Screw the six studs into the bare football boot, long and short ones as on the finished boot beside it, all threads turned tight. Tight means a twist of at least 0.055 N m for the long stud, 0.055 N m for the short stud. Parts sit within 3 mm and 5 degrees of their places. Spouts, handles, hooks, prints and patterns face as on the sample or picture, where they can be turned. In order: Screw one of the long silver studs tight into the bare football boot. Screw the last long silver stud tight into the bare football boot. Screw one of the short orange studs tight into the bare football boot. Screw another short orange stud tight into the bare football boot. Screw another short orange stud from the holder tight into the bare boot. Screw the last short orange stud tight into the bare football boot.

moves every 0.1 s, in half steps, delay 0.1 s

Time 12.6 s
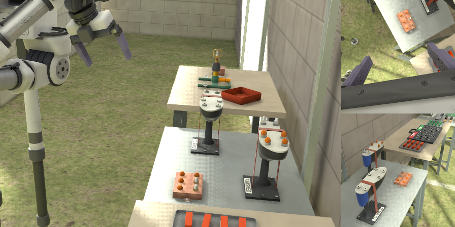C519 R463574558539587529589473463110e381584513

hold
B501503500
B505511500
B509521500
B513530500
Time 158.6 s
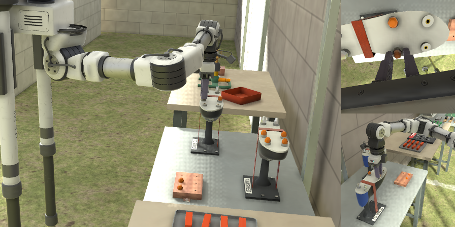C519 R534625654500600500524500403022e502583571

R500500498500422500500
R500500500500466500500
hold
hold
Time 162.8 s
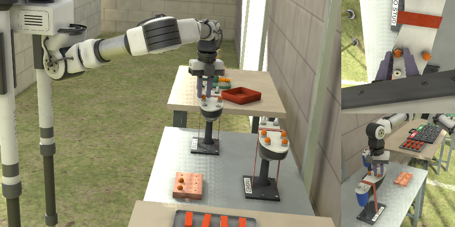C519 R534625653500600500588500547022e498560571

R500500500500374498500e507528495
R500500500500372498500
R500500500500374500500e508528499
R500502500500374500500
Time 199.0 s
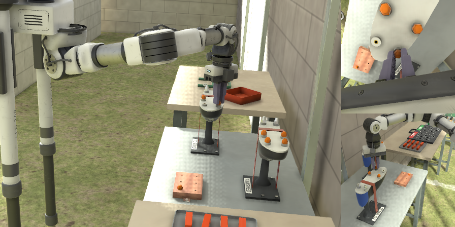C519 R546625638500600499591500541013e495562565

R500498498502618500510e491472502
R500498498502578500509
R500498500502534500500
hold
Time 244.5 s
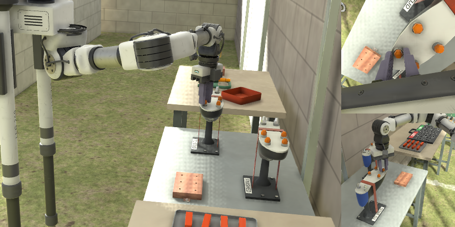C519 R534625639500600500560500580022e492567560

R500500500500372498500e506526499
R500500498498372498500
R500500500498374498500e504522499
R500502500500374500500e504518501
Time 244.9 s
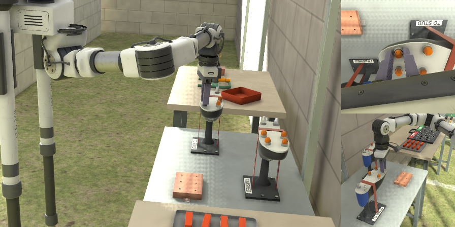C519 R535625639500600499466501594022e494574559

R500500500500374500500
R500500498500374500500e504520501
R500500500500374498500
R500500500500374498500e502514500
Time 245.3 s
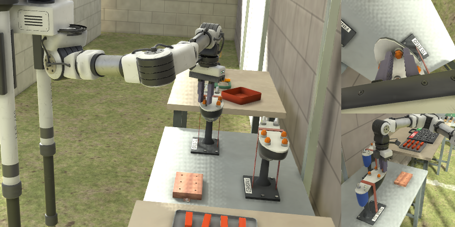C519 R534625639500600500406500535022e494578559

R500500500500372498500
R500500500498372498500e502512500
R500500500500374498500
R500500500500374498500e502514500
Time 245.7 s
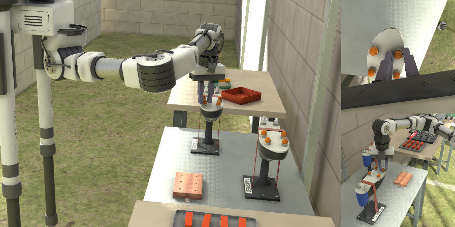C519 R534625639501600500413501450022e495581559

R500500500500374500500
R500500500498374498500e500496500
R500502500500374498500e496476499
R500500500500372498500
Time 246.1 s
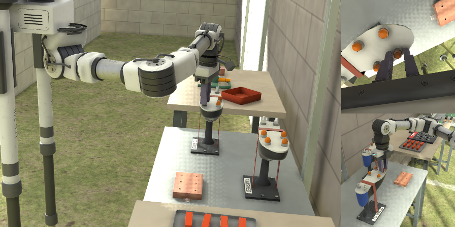C519 R534625639501600500482500402022e495581559

R500498500500380500478e500500500
R500500500500422500500
R500500500500468500500
hold
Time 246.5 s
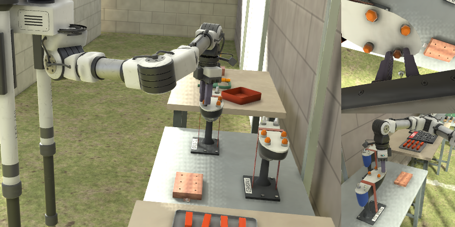C519 R534625639500600501547501412022e495581559

hold
hold
hold
hold
R500500498498546500500
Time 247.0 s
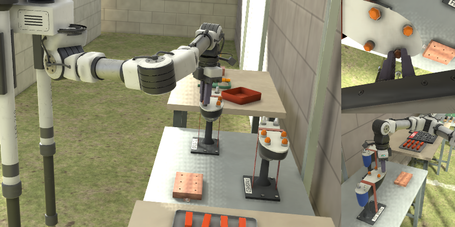C519 R534625640500600501548501412013e495582560

R500500498498592500500e498486500
R500500498498620502500
R500500498500622502500e496476499
R500500498500622502500
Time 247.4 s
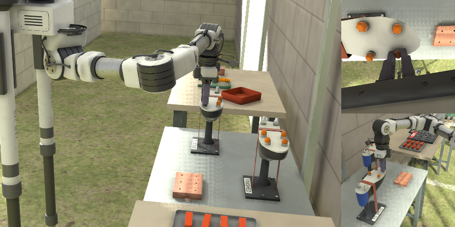C519 R534625640500600501500501400013e495580559

R500500498500622502500
R500500498499622504500e498478502
R500500498499622504500
R500500498499622504500
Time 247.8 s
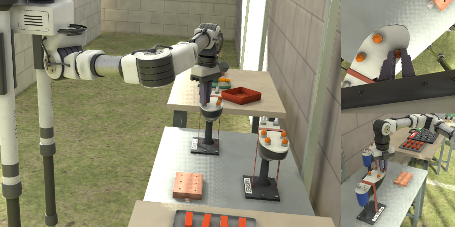C519 R534625640502600500419501441013e494575559

R500500498501622504500e496476501
R500500498501622504500
R500500498501622504500
R500500498501622504500e496478501
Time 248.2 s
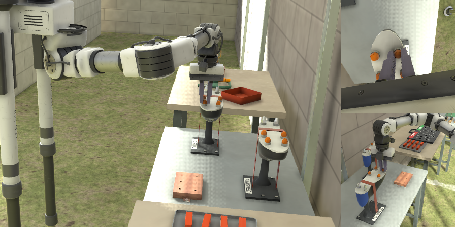C519 R534625640502600499402502520013e493571560

R500500498502622502500
R500500498502622502500e492470501
R500500498504622503500
R500500498504622503500e491472502
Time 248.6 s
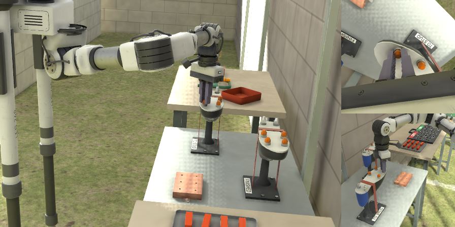C519 R535625639501600498449502586013e492565561

R500500498504620503500
R500500498502608502500e491472502
R500500498502594500500
R498498498502576500500e499506496
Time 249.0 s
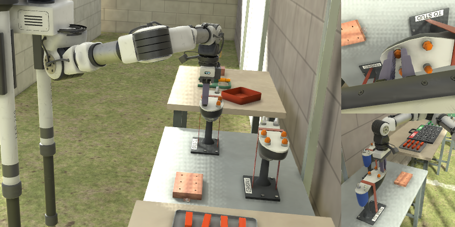C519 R535625639500600499524501597013e491559562

R500498498502560500500
R500498500502544500500
R500498500502534500500
R500498500502524500500
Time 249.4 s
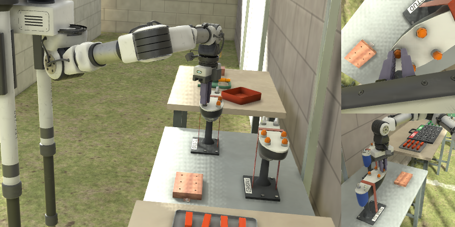C519 R535625639500600499558501581013e491561561

R500498498502522500500
R500500500500496500500
hold
hold
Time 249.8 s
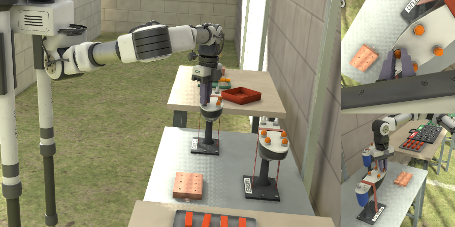C519 R535625639500600500560500580013e491562561

hold
hold
R500500500498502500500
R500500500498504500500
hold
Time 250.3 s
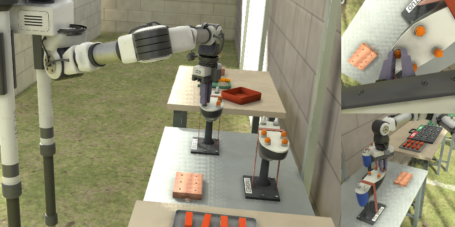C519 R535625639500600499560501580013e491561561

hold
R500500500500502500500
R500500500500504500500
hold
hold
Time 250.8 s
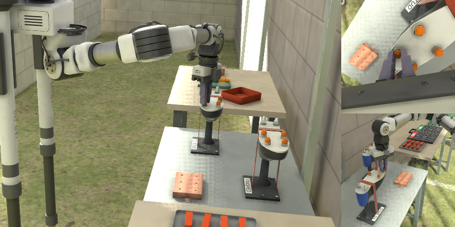C519 R535625639500600499562501579013e491561561

R500500500500504502500
R500500500500506502500
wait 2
R500500500500506502510
R500500500500506502509
hold
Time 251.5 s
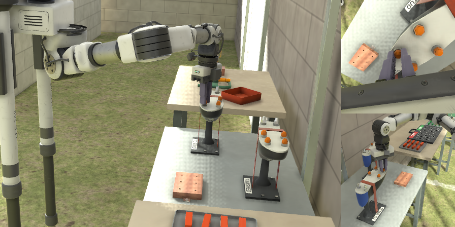C519 R535625639501600499562500578013e491561561

hold
hold
hold
hold
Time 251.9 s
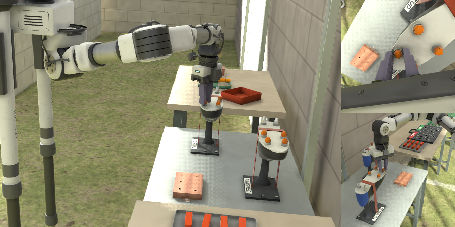C519 R535625639500600499564501577022e491561561

hold
R502488500501500494540
R502474500502500488540
R504454501506500481540e483496481
R506440499506500477540e480500476
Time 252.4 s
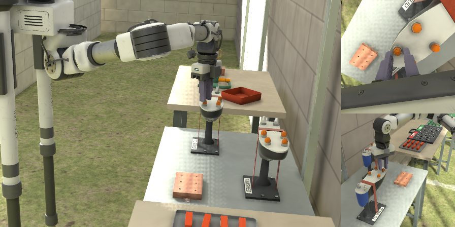C519 R535621640507600501564495577026e489560559

R509428496507500473540
R508424491505500470529e472492475
R510424481506500469500e471506468
R513432472504500468500e466506463
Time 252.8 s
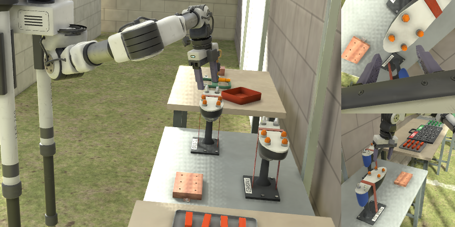C519 R537606638527596505561479576070e484559554

R515454460501500470500
R516478458501500472500
R513498464500500478500
R510508477501502482500
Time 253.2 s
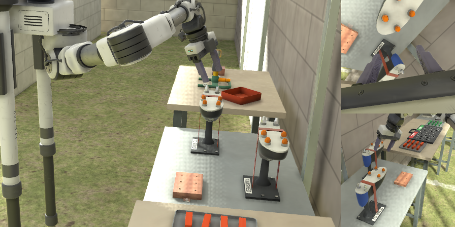C519 R539599631544590506557467576070e477560548

R506508489500502490500
hold
hold
hold
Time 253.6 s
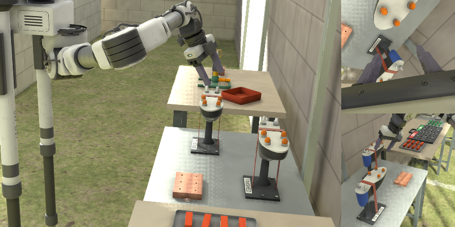C519 R540601629549587506555464575070e474562544

hold
hold
hold
hold
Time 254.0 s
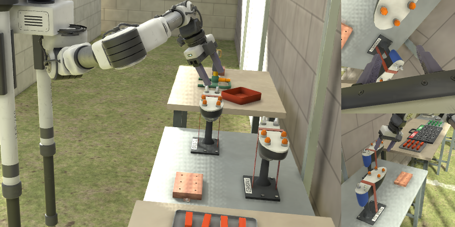C519 R540601629549587506555464575070e474562544

hold
hold
hold
hold
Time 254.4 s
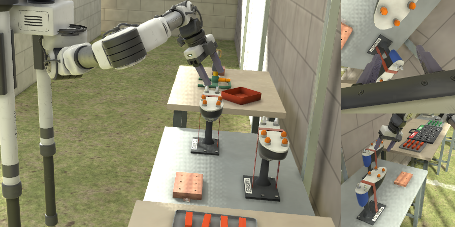C519 R540601629549587506555464575070e474562544

done
